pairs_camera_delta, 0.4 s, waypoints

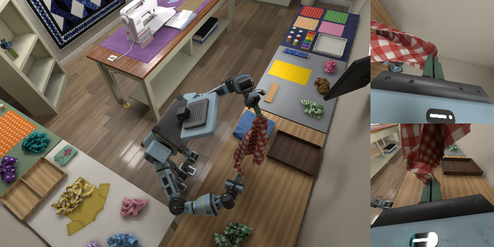R 353 336 1345, 52 -54 66, 84 18 -51, 2. L 400 -41 1114, 28 89 -37, -8 -36 -93, 2. Base. Camera 1576, -8 -56 -82

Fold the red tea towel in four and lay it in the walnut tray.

R: position x=-33 y=+9 z=-42 rotation rx=-11.8 ry=+10.3 rz=+5.6 grip=-1 | L: position x=+14 y=-3 z=+47 rotation rx=+4.0 ry=-1.9 rz=+0.9 grip=-1 | base forward=+0 left=+0 turn_left=+0.0
